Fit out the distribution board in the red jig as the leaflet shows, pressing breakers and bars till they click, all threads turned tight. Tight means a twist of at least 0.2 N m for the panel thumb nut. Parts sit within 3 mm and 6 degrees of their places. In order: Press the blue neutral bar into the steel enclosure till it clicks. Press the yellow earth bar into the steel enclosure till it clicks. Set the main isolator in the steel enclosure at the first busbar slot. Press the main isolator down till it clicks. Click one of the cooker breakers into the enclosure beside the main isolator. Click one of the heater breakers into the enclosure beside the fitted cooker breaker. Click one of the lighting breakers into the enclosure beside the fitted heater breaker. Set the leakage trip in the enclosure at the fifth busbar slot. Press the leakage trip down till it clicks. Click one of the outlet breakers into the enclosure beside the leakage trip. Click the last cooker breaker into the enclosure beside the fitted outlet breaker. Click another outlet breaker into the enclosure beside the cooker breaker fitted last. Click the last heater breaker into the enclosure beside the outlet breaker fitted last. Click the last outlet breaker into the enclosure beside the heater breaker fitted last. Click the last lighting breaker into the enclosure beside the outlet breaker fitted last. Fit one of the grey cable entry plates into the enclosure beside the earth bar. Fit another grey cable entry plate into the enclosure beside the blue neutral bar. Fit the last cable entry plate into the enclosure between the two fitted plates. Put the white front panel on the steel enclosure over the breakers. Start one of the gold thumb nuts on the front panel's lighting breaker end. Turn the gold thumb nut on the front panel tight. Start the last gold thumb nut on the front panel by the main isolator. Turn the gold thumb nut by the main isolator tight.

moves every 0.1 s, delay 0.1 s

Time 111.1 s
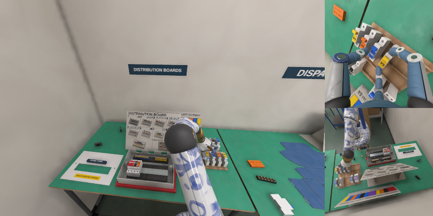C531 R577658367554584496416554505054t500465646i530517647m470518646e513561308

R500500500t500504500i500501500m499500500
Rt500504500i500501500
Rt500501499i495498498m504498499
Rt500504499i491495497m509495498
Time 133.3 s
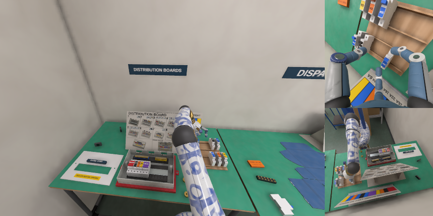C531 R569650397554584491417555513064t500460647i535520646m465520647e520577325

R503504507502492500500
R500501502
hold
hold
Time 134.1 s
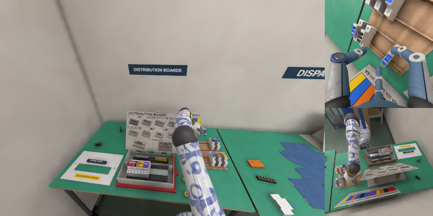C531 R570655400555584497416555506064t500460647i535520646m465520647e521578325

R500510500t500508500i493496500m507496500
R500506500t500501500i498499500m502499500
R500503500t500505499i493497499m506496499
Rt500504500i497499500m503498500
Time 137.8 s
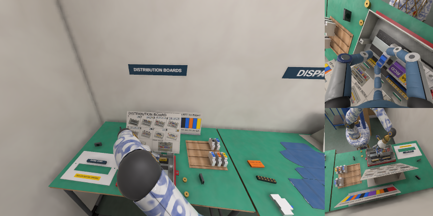C531 R487653346554584496417555508041t500476644i528512646m472512646e487562284

hold
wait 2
R501499500
hold
hold
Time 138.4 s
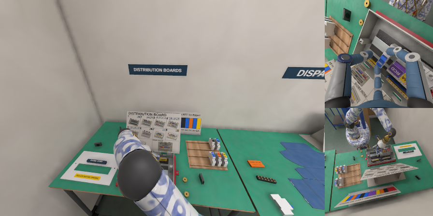C531 R487652346554584496416554508041t500476644i528512646m472512646e487562284

hold
hold
R496501500
R492503500
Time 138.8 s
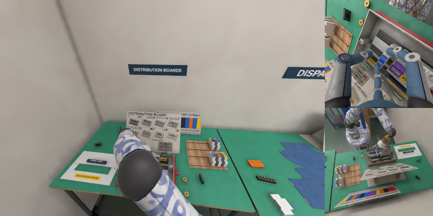C531 R487652346554584496416554508041t500476644i528512646m472512646e487562284

R491504501499500501500
R493504501
R497506500
R499508500e495505499
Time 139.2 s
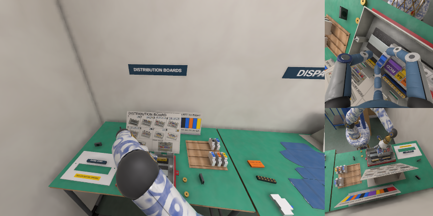C531 R483655346553584495416554508041t500476644i528512646m472512646e485564285

R500506500
hold
hold
R500499500
R500500500501500501500
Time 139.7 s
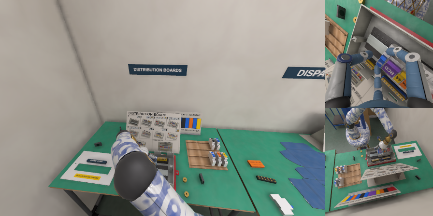C531 R483657346553584495416554508041t500476644i528512646m472512646e484565285

R501503499502500506500
R502506499504499511500
R503508498509499513500
R503509497514498513500
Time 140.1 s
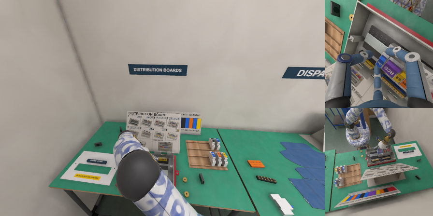C531 R483658346546589498412546509040t500476644i527510645m471511645e487562284

R503510496516498512500
R504511497515498511500
R503510499509499507500
hold
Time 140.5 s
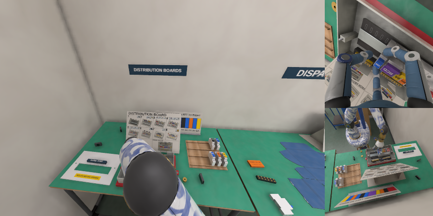C531 R483660346528594518404526514039t500476644i525505641m468509646e495552276

hold
R503506502502500499500i496504503m514499497
R503503502t500496501i499506504m510501498
R503500502t500489502i506510505m503505500
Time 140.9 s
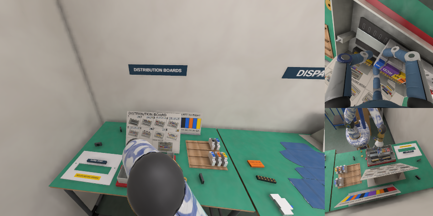C531 R483660345525595520404523515039t500476644i524505641m468510646e497551274

R503499502t500485502i510512505m498508500
R502499502t500488502i510513505m496507500
R501498501i512512505m496507500
R500488500i512513504m498504500
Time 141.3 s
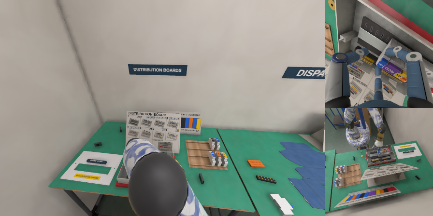C531 R484658345526594521404523515054t500462646i528511643m467517646e498550274

R502477501i511513504m500502500
R513470505499500498500i503506501
R524470511i497499499
R536482517498500497500i496496499m500499500e512495504
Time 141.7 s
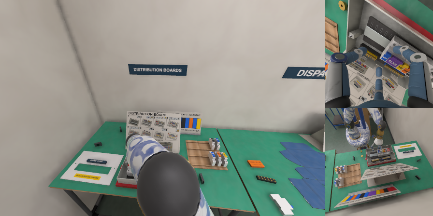C531 R486650346527594521404524514068t500460647i539524648m465521646e503547272

R544495520497500496500e504500510
R546501522497500496500i498498500
R547502523497501496500
R548501523497501495500
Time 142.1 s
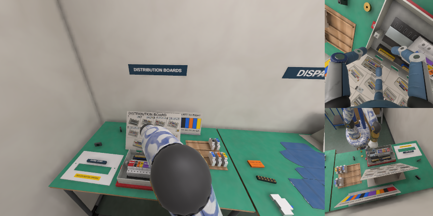C531 R504645354531594517405529513065t500460647i535520647m465520646e507546276

R548501523498500495500
R547502522498500496500
R547502522498500496500
R547501522497500496500
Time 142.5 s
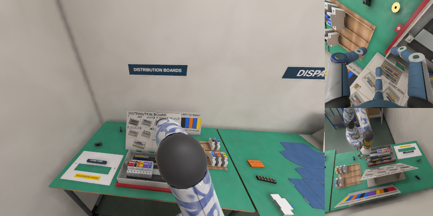C531 R525646364537592513407535513064t500460647i535520647m465520646e509549285

R547501522497500496500
R548501522498500496500e504513526
R547501523498500496500
R546501522498500495500
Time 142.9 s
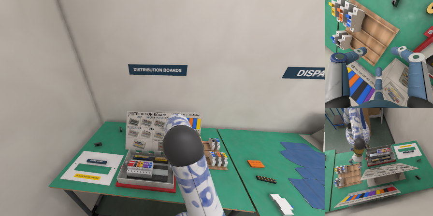C531 R546647374542591508409541511064t500460647i535520647m465520646e511553296

R548501523498500495500
R548501522498500496500
R547501522498500496500
R547501522498500496500
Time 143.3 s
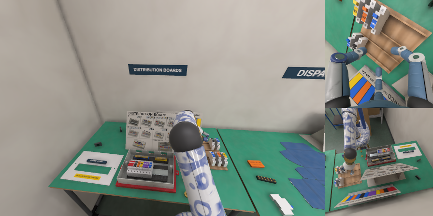C531 R567647384547588504412547509064t500460647i535520647m465520646e517560309

R547501522498500496500
R547501523498500495500
R543501521498500496500
R533503516499500497500
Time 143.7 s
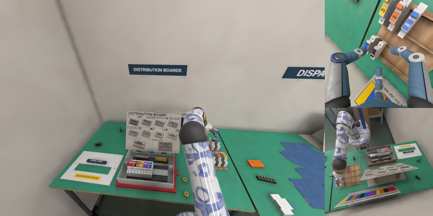C531 R587648394552585499415552507064t500460647i535520647m465520646e527570321

R522505510499500498500
R510504505500500498500
hold
hold
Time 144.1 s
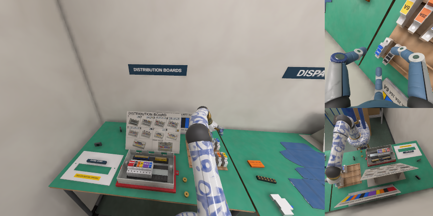C531 R598650398555584497417555506064t500460647i535520647m465520646e534577327

hold
R500507500499499501500
R500515499e498508505
R500518499499500500500
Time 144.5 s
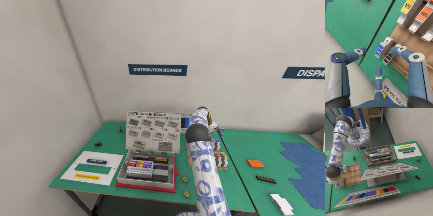C531 R598651399555584498416555505064t500460647i535520647m465520646e534577327

R499516500t500503500i497498500m502499500
R500511500t500508500i492496500m507496500
R500506500t500502500i498499500m501500500
R500503500t500505499i494497498m506497499
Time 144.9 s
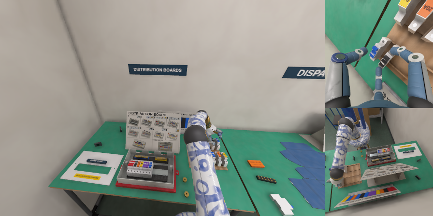C531 R598658398555584497416555505059t500463647i532518647m467519646e533580329

Rt500502500i498499500m502499500
Rt500505500i496497500m504498500
R500499500t500504500i501500500m499501500
Rt500501499i497499499m502499499
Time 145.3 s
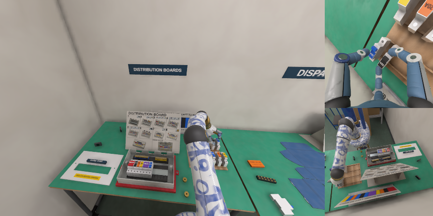C531 R598658398555584497416555505051t500468646i529516647m470517646e533581329

Rt500503499i493497498m507496498
Rt500506498i489494496m511494497
R500498500i489494496m511494497
R499487499
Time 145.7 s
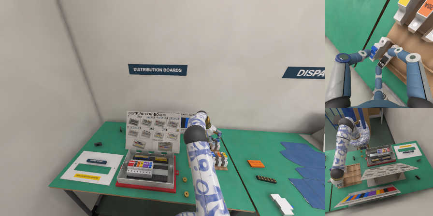C531 R598658398555584497416555505046t500472645i528515646m471515646e533581329

R495477497i490497497
R480478490
R464484482
R454489478
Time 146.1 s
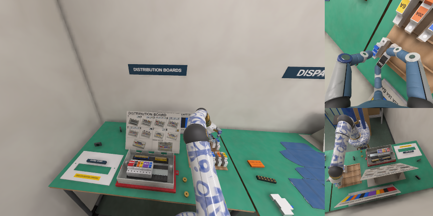C531 R594651397555584497416555505042t500476644i528512645m471513646e530576325

R452492476499501501500
R452493476e471482476
R452493476
R451493476
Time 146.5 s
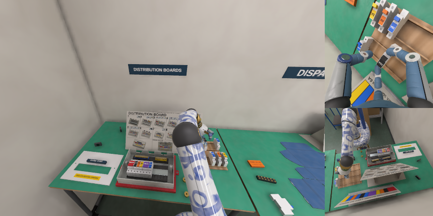C531 R574647387554584497416554505042t500476644i528512645m471513646e518566315

R452493476
R451493476
R452493476499501500500
R452492477
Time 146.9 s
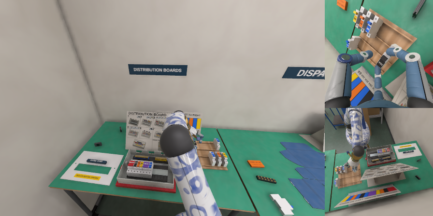C531 R553644376554584497416554505042t500476644i528512645m471513646e509559303

R451492477e484493477
R452493476e484495478
R452493476
R451493476499501501500
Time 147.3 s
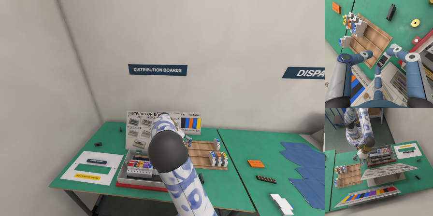C531 R533641366555584497417555506042t500476644i528512645m471513646e502556293

R452493476
R452492477499501500500
R452492477
R451494477e485504486
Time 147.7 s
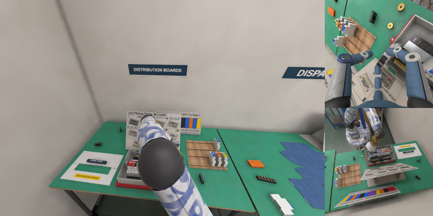C531 R512638355554584496416555506042t500476644i528512645m471513646e498554285

R454499477
R465517483
R479535490
R490536496
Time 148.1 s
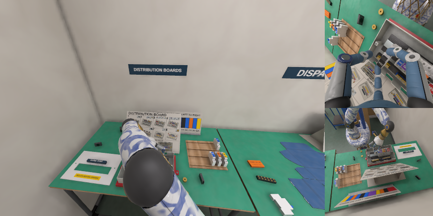C531 R493639346555584496417555507042t500476644i528512645m471513646e492556280

R497527499
R500514500
R501505500
hold
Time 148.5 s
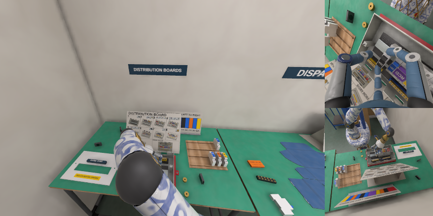C531 R491651345555584496417555507042t500476644i528512645m471513646e487561282

hold
hold
R497501501501501501500
R494503501
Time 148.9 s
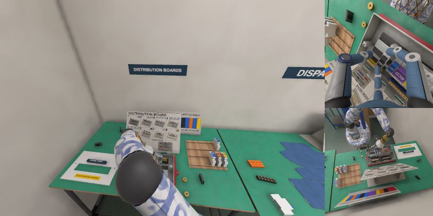C531 R491652345554584496416555507042t500476644i528512645m471513646e488560282

R494504501501501501500
R494505502
R497507501501500500500
R499508500
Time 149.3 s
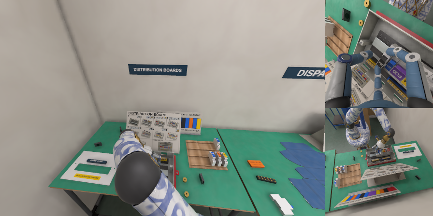C531 R488654346553585496416553509042t500476644i528512645m471513646e486562283

R500505499
hold
hold
hold
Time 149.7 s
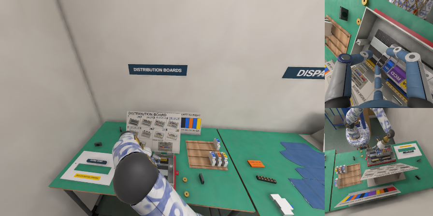C531 R488656345554584497416554509042t500476644i528512645m471513646e485563283

R501504500502500506500e505493496
R502508499504500512500e512486492
R503508498509499513500
R503509498514498513500
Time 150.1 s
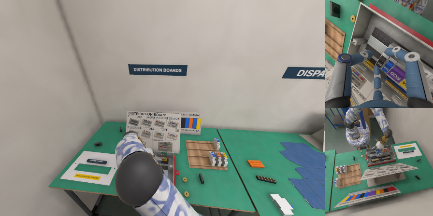C531 R488658345544590501411543511040t500476644i527509644m471511645e488560281

R503510497516498512500
R504511497515498511500
R503510499510499507500i493505502
R504509501
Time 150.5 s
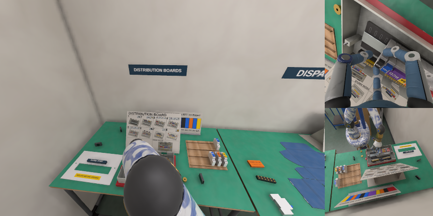C531 R488660345527594521404524515040t500476644i524505640m467511646e496551273

hold
hold
R504506503t500499500i498502503m511497497
R504503503t500493501i504506505m506501499
R504501503t500487502i510509506m499504500
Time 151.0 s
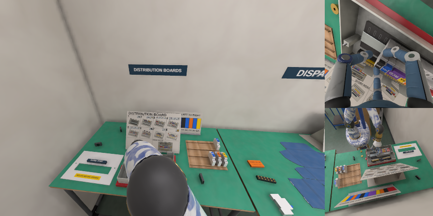C531 R488660345525594522404522516040t500476644i524505641m467512646e498550272

R504499502t500486502i512510505m497506500
R502499501i512512505m496507500
R501498501i513513505m498506501
R500487500i513514505m500503500
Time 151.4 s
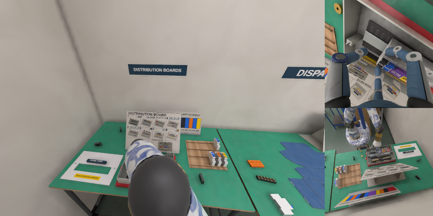C531 R489658345526594523404523516055t500462646i529510643m466517646e498549271

R503476500i512515504
R520475504499500498500i503507501
R538482509497500496500i496499499
R549492512496500495500i494496499e511496507
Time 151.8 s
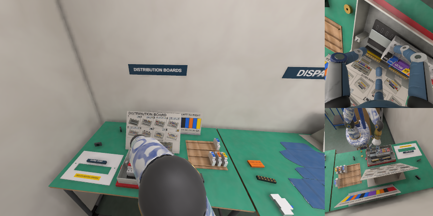C531 R492650346527594522404524516069t500460646i541525648m466520646e504546270

R553498512496500495500i495496499
R553500512496500494500
R554501513496500494500
R554501513496501494500i500499500
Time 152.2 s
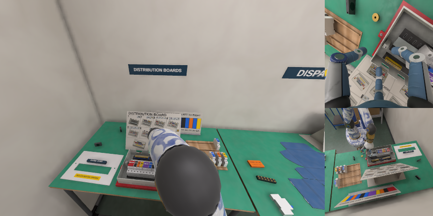C531 R515648351534593517406532514064t500460646i535521647m466520646e509545274

R554500512495501494500
R553500512496500495500
R554500513496500495500e502507520
R554500513496500494500
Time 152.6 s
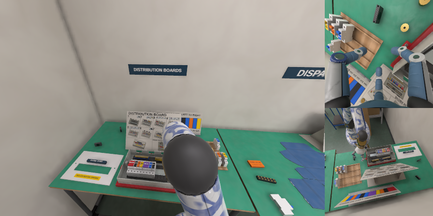C531 R539648356541591510409540512064t500460646i535520647m466520646e512546281

R553500513496500494500
R554500513496500494500
R554500513496500494500
R553500512497500494500
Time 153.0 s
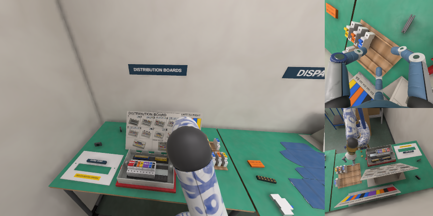C531 R562648362548588503413548509064t500460646i535520647m466520646e514550292

R551501512497500495500
R540503510497500496500e506513523
R525505506498500497500
R511503503
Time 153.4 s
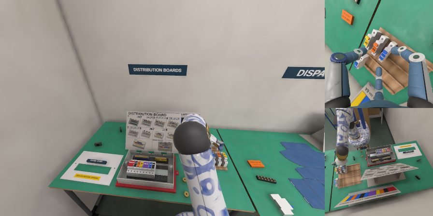C531 R584649366554584498416554506064t500460646i535520647m466520646e518556304

R503501501
hold
hold
hold
